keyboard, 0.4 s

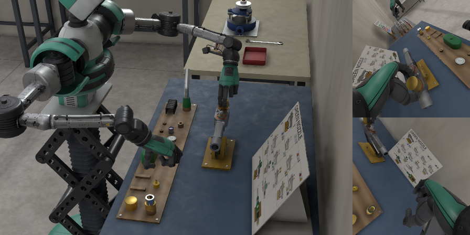R -69 924 1201, 0 100 0, 97 0 23, 27, tips 16 17 107, 16 76 107, 6 44 74, -10 40 66, -21 39 60. L 156 985 1705, -3 100 0, 18 1 98, 46, tips 16 -17 124, 24 -78 125, 6 -78 125, -10 -41 58, -22 -41 52. Base. Camera 1969, -2 53 85, 100 3 0

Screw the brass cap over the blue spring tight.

L> a1 r1 q39 thumb -1 -1 0 index 0 3 0 middle 0 2 0 ring 0 1 4 little 1 1 4
